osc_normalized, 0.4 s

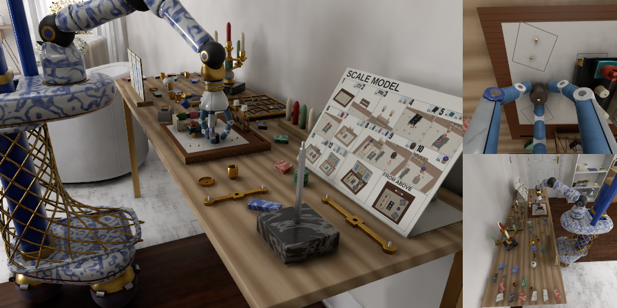R 454 -446 806, 0 0 -100, 52 86 0, 34, tips 0 -24 147, 21 12 147, -23 12 146. Base. Camera 69 -1481 1231, 36 84 -40, 92 -39 0

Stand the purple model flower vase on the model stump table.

[-0.002, -0.004, 0.025, 0.000, 0.000, 0.000, 0.48, 0.000, -0.009, 0.000, 0.008, 0.004, 0.000, 0.000, 0.000, 0.000, 0.000, 0.000, 0.000]
